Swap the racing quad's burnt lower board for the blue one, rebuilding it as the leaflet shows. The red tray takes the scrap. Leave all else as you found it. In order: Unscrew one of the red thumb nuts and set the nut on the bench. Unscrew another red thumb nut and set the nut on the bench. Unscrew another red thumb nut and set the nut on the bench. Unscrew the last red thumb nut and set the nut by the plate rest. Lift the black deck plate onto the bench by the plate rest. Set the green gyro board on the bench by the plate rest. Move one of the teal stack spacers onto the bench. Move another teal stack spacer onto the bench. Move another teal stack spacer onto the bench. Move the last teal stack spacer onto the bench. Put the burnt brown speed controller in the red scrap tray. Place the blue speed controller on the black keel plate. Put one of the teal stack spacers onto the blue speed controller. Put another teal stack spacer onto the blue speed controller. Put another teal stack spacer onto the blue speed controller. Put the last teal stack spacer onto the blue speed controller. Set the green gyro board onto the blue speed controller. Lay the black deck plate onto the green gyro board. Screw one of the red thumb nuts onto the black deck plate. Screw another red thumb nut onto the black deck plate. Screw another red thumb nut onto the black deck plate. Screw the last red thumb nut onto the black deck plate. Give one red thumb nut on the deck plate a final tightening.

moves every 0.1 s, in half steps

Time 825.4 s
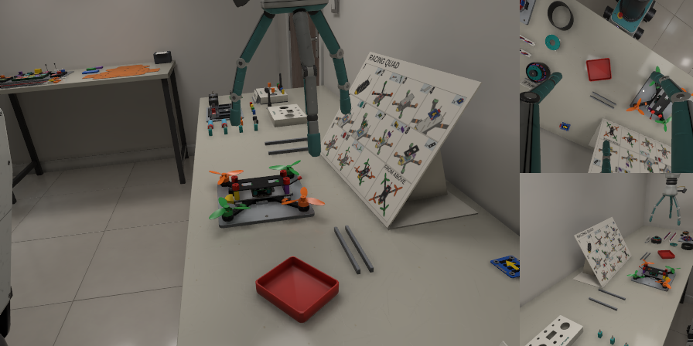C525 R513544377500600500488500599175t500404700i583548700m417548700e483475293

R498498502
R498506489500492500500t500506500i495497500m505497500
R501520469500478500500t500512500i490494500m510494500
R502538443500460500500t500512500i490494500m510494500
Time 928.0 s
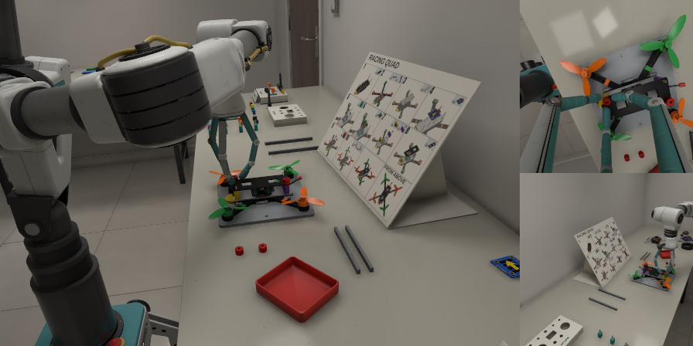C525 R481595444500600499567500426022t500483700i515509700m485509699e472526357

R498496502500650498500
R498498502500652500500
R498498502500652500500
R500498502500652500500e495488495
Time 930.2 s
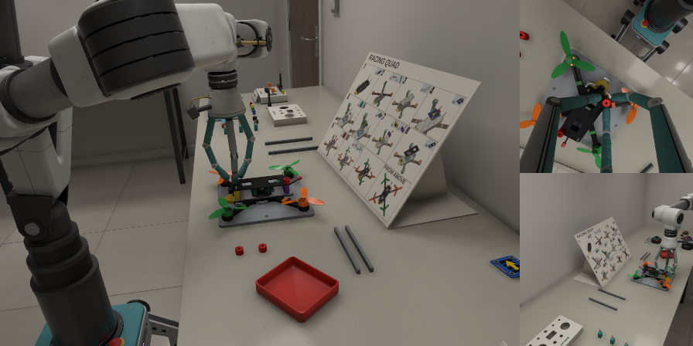C525 R481595444499600500480500598022t500483700i515509700m485509699e468512357

hold
Rt500505500i495497500
Rt500505500i496497500m504498500
Rt500501500i495497500m499500500
Rt500503498i496497498m503498498
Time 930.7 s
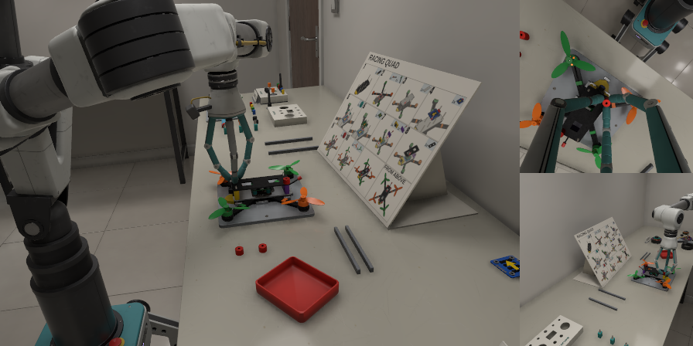C525 R481595444499600500480500598012t500488700i509506700m488507699e468512357

Rt500507497i491495496m509495497
Ri493496496m509495497
R498496502500474500500
R498496502500428500500i492495497
R498496502500384500500e503516497
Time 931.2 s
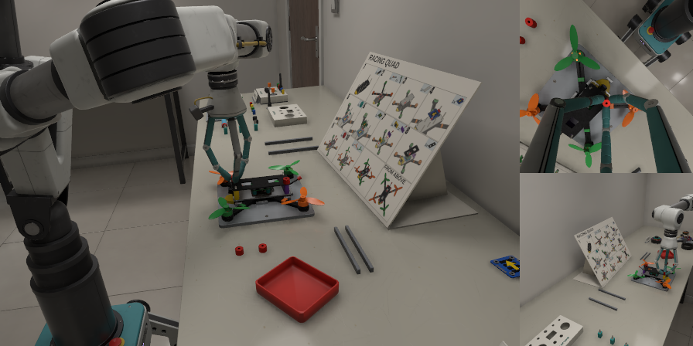C525 R481595444499600500458500591010t500489699i509506699m489506699e469513357

R498498502500360500500
R497498503500352500500
R497498503500348500500t500507498i491493496m510496497
R498496502500348500500t500508497i490493495m511496496e503522495
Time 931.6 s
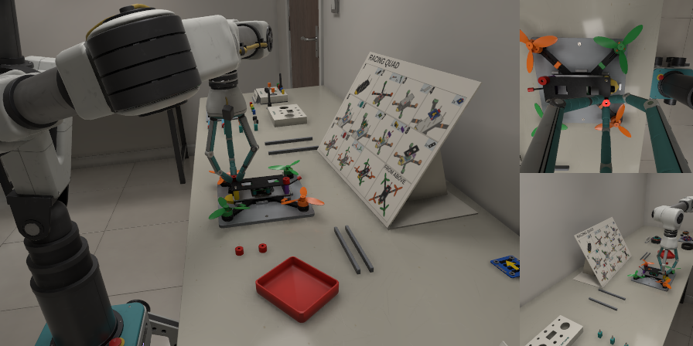C525 R481595444499600500404499527010t500489699i509506699m489506699e470517357

R498496502500348498500t500509497i490492495m512496496
R498496502500350498500
R498498502500350500500e503520497
R498498502498348500500
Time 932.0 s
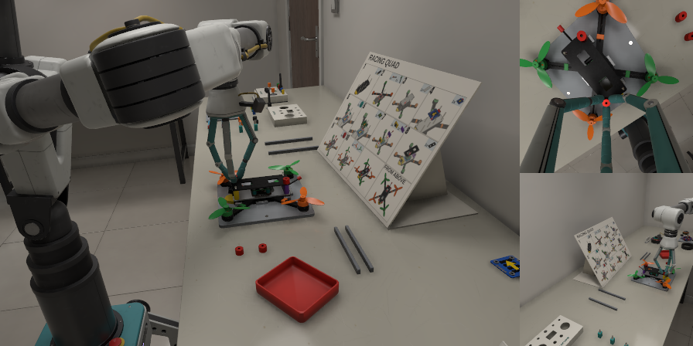C525 R481595444500600500418500442010t500489699i509506699m489506699e470520357

R498496502498348500500
R498496502500348500500e501520494
R498496502500350500500
R496496501500350500500
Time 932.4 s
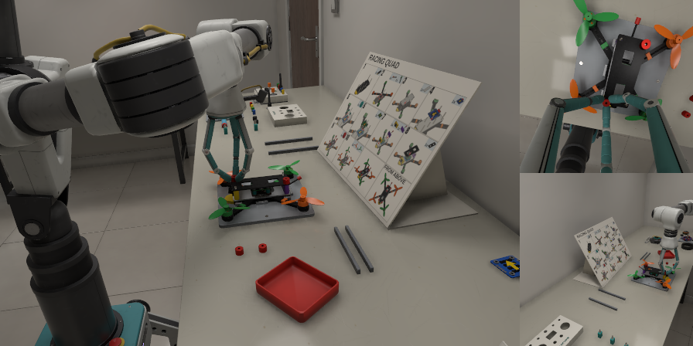C525 R481595444500600500494500400010t500489699i509506699m489506699e471523357

R496498501500348500500e501518496
R498498502500348500500
R498498500500348500500
R498496500500350500500e500516498
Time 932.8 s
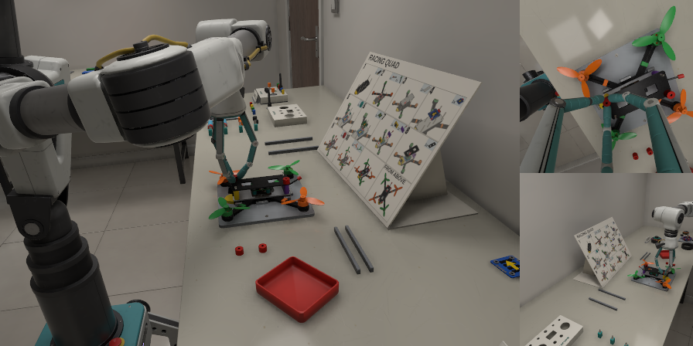C525 R481595444500600500574500433010t500489699i511503699m491508699e471526357

R498494500498350500500i487495495m509493496
R498494502498350500500
R498494502498348500500i486498496m507492497e501512496
R500492502500348500500
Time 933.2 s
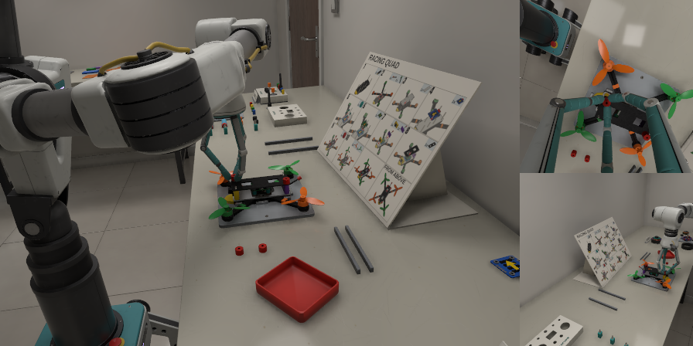C525 R481594444500600500599500515010t500489699i510504699m490507699e472528357

R500492502500348500500
R500492502500376500500
R498496502498422500500i489494495m511493495
hold
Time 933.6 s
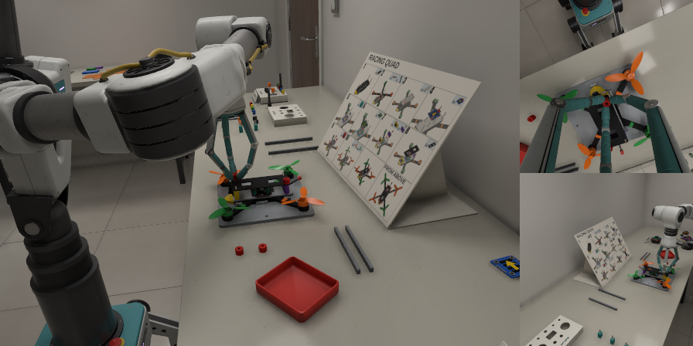C525 R481594444500600500569500572010t500490699i508507699m488505699e472530357

hold
Rt500505499i493494497m509498497
hold
R498494502
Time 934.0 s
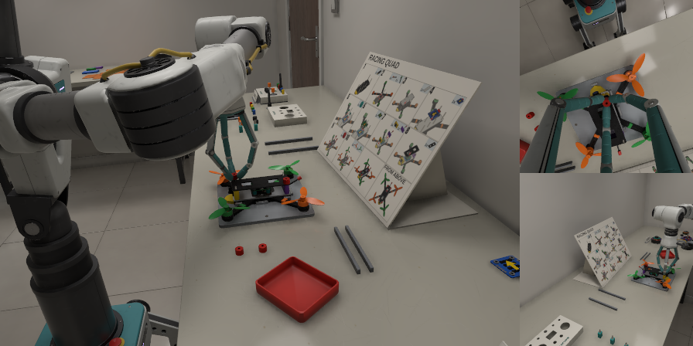C525 R481594444500600499568500573010t500489700i510505699m489507699e472530357

R500484500
R504470493500506500500
R512466474500530500500e483482474
R520470453500560500500t500506498i491497497m507494497e473486455
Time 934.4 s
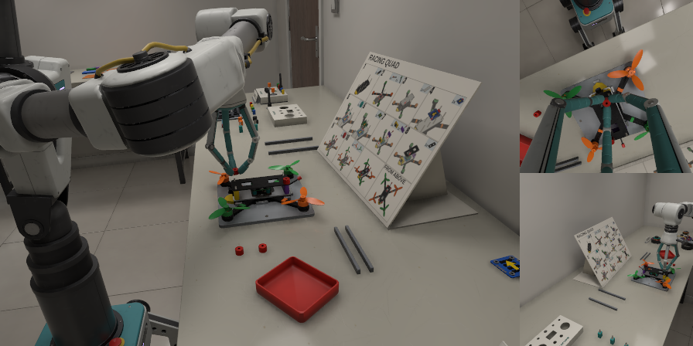C525 R482589442500600500574500567010t500489700i510505699m490507699e471528356

R529482435500592500500e464490441
R535494426500614500500e460498438
R537502422500628500500e457502435
R537506422500632500500i491496497m508495497e456508437
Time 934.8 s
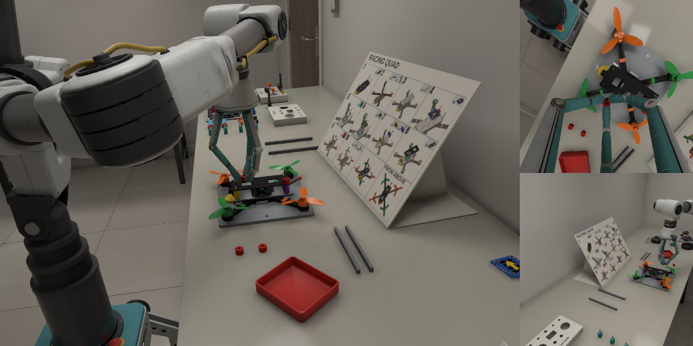C525 R488589429500600500600500507010t500489699i509506699m489506699e465527346

R536506422500634498500t500507497i490495496m510494496e456506441
R536506422498634498500t500508497i489495496m511494496e457506445
R536506422498634498500i488495496e458506450
R537506422500632500500e459506454
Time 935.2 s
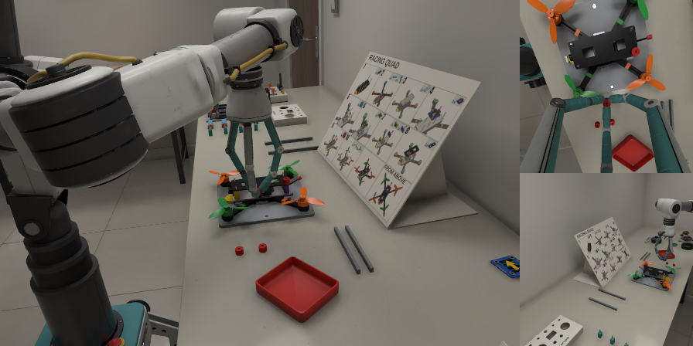C525 R495590415500600500575500434010t500490699i509506699m489507699e458527337

R537506422500632500500
R537506422500632498500
R535510424498634498500
R533520425498634498500
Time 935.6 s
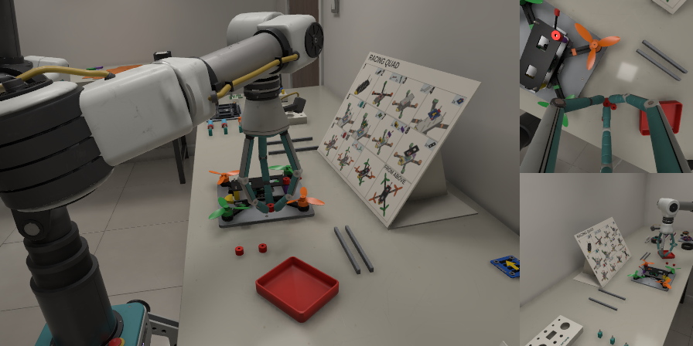C525 R502592402500600500506500400010t500490699i509506699m489507699e452529330

R527538440500634500500e475514476
R520556457500628500500
R511562478500606498500
R504558491500576500500
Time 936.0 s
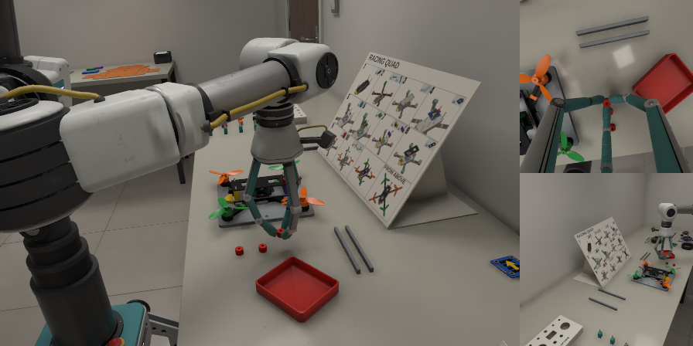C525 R505601394500600500440500420010t500490699i509506699m489507699e448532327

R498542500500542500500
R498528502500520500500
R498514502m511493495
hold
